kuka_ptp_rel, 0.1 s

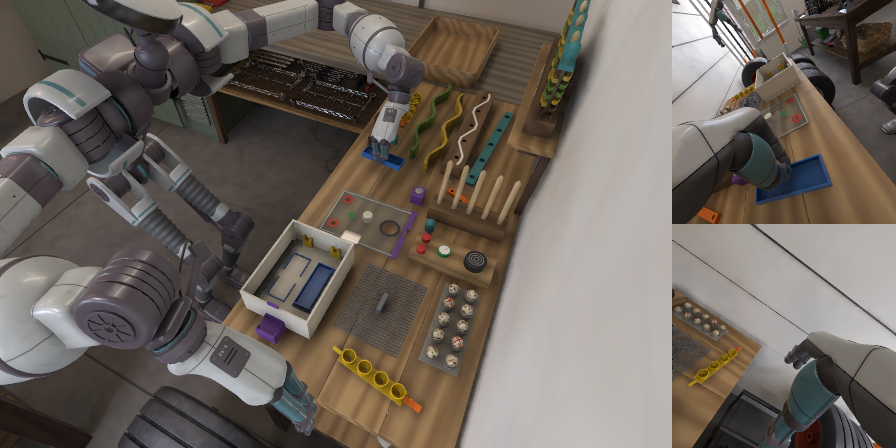R joints 135 74 -83 100 -100 74 -154, 750 -484 284, -1 0 -100, 100 0 -1, 119, tips 21 -14 152, 30 130 154, 6 130 155. L joints 113 71 -83 110 114 -64 -51, 636 287 73, 0 1 -100, -12 99 1, 0, tips 21 -50 153, 25 -68 155, 9 -56 79. Torso joints 352. Base. Camera 930 -586 880, -29 56 -78, 90 44 -2

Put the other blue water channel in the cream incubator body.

R: PTP_REL {A1 0.05, A2 -0.02, A3 0.03, A4 -0.01, A5 0.01, A6 0.05, A7 0.00}
L: PTP_REL {A1 2.52, A2 -0.66, A3 -2.13, A4 2.69, A5 -3.67, A6 2.48, A7 8.36}
